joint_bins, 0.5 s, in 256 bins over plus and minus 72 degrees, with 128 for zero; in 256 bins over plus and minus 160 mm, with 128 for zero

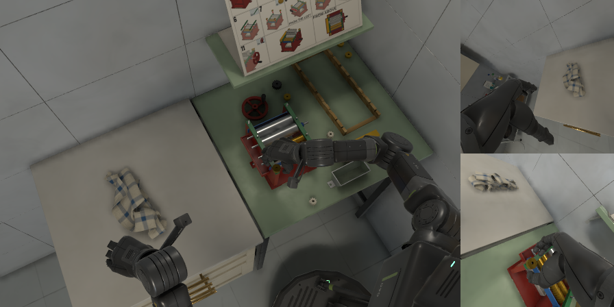R joints 31 48 -20 125 38 -98 44, 438 -283 163, 0 0 -100, 99 -13 0, 42, tips 15 18 124, 23 75 125, 6 76 125, -10 40 66, -22 39 59. L joints 89 22 -47 76 49 -102 36, 596 152 387, 0 0 -100, -100 0 0, 96, tips 15 12 123, 21 -106 124, 4 -106 125, -13 -107 122, -28 -104 102. Torso joints 381. Base. Camera 310 200 1329, 22 -36 -91, -89 -45 -3

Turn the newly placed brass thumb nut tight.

124 136 134 122 152 148 94 73 128 138 126 128 122 127 128 122 126 128 128 127 128 128 127 128 128 128 128 128 128 128 255 128 128 128 128 128 128 128 128 128 128 128 128 128 128 128 128 128 128 128
